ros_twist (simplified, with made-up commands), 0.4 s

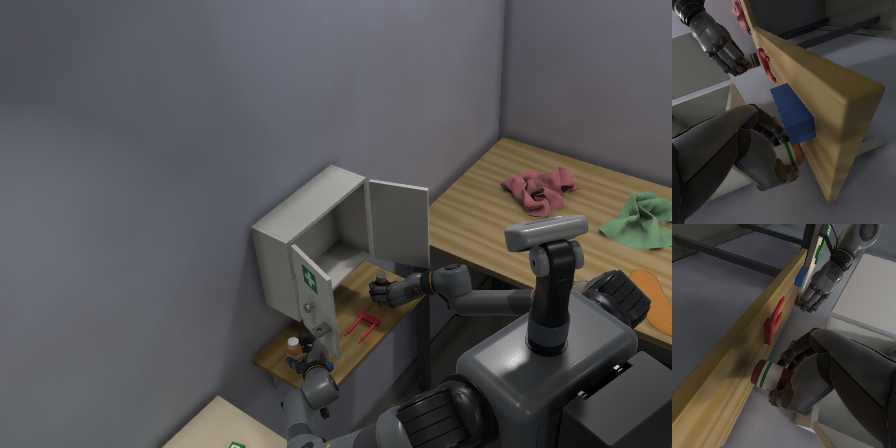R 735 -150 63, 92 6 -38, -7 100 0, 33, tips 17 21 123, 26 70 125, 6 70 124, -15 68 121. L 711 150 38, 89 29 -36, -31 95 -2, 31, tips 17 -22 123, 26 -69 125, 6 -70 124, -14 -65 120. Base. Camera -504 701 1501, 68 -40 -62, -56 -82 -9

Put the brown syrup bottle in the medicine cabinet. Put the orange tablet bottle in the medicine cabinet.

right_twist: {linear: {x: 0.012, y: 0.047, z: 0.191}, angular: {x: 0.00, y: -0.01, z: -0.34}}
right_gripper: {position: 0.019}
right_thumb: {thumb_x: -0.003, thumb_y: -0.040, thumb_z: 0.013}
right_index: {index_x: 0.001, index_y: 0.024, index_z: 0.008}
right_middle: {middle_x: 0.000, middle_y: 0.011, middle_z: 0.004}
right_ring: {ring_x: 0.000, ring_y: 0.006, ring_z: 0.002}
left_twist: {linear: {x: -0.050, y: -0.078, z: 0.005}, angular: {x: -0.01, y: -0.12, z: 0.26}}
left_gripper: {position: 0.017}
left_thumb: {thumb_x: -0.004, thumb_y: 0.035, thumb_z: 0.012}
left_index: {index_x: 0.000, index_y: -0.020, index_z: 0.007}
left_middle: {middle_x: 0.000, middle_y: -0.013, middle_z: 0.006}
left_ring: {ring_x: 0.000, ring_y: -0.006, ring_z: 0.003}
cmd_vel: {linear: {x: 0.000, y: 0.000}, angular: {z: 0.000}}
